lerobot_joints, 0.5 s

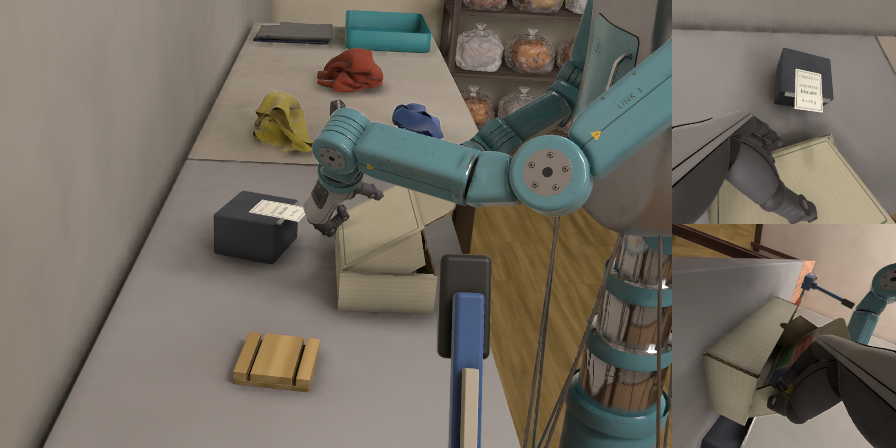R joints -4 34 -41 110 -16 -8 -36, 398 -97 94, 92 3 -39, -1 100 7, 0, tips 15 32 124, 18 44 123, 6 45 63. L joints 43 7 -34 64 55 -79 51, 486 4 116, -53 -66 -53, -72 3 69, 58, tips 15 3 124, 15 -97 125, 6 -44 74. Torso joints 388. Base. Camera 529 1217 641, -1 -91 -41, -100 -1 5
{"right_j1.pos": -4.3, "right_j2.pos": 34.3, "right_j3.pos": -40.9, "right_j4.pos": 110.5, "right_j5.pos": -16.4, "right_j6.pos": -8.1, "right_j7.pos": -36.0, "right_grip.pos": 0, "right_thumb_x.pos": 14.7, "right_thumb_y.pos": 31.9, "right_thumb_z.pos": 123.6, "right_index_x.pos": 17.9, "right_index_y.pos": 43.9, "right_index_z.pos": 122.8, "right_middle_x.pos": 6.3, "right_middle_y.pos": 45.2, "right_middle_z.pos": 62.7, "left_j1.pos": 43.0, "left_j2.pos": 7.0, "left_j3.pos": -34.4, "left_j4.pos": 63.7, "left_j5.pos": 55.2, "left_j6.pos": -79.1, "left_j7.pos": 51.2, "left_grip.pos": 61, "left_thumb_x.pos": 14.8, "left_thumb_y.pos": 3.3, "left_thumb_z.pos": 124.2, "left_index_x.pos": 14.8, "left_index_y.pos": -96.5, "left_index_z.pos": 125.4, "left_middle_x.pos": 6.3, "left_middle_y.pos": -43.8, "left_middle_z.pos": 74.0, "t1.pos": 388.3, "forward.pos": 0.0, "left.pos": 0.0, "turn_left.pos": 0.0}

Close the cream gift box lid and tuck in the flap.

{"right_j1.pos": -4.2, "right_j2.pos": 34.4, "right_j3.pos": -41.0, "right_j4.pos": 110.4, "right_j5.pos": -16.2, "right_j6.pos": -8.1, "right_j7.pos": -35.9, "right_grip.pos": 0, "right_thumb_x.pos": 19.6, "right_thumb_y.pos": 51.2, "right_thumb_z.pos": 117.5, "right_index_x.pos": 21.9, "right_index_y.pos": 26.2, "right_index_z.pos": 113.7, "right_middle_x.pos": 6.3, "right_middle_y.pos": 44.6, "right_middle_z.pos": 62.6, "left_j1.pos": 41.2, "left_j2.pos": 7.1, "left_j3.pos": -34.6, "left_j4.pos": 62.9, "left_j5.pos": 54.8, "left_j6.pos": -76.9, "left_j7.pos": 49.5, "left_grip.pos": 61, "left_thumb_x.pos": 14.7, "left_thumb_y.pos": 3.3, "left_thumb_z.pos": 124.2, "left_index_x.pos": 14.8, "left_index_y.pos": -96.7, "left_index_z.pos": 125.3, "left_middle_x.pos": 6.3, "left_middle_y.pos": -43.9, "left_middle_z.pos": 73.9, "t1.pos": 388.2, "forward.pos": 0.1, "left.pos": -0.1, "turn_left.pos": 0.0}
